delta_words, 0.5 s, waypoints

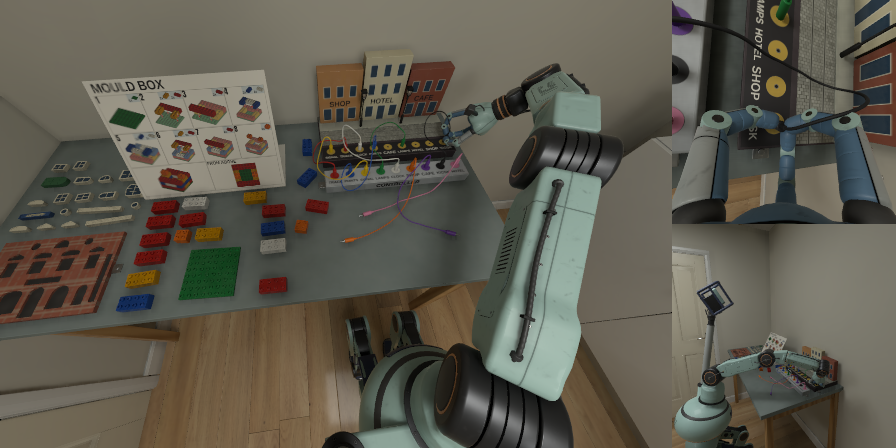R 362 504 626, -60 77 23, 26 -9 96, 7, tips 0 -15 134, 7 6 130, -5 8 131. Base. Camera 552, 0 87 50, 100 0 0

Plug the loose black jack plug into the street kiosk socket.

R right 1 tipnear 3 tipright 7 open 11t500497499i508503503m491502502 B500500500
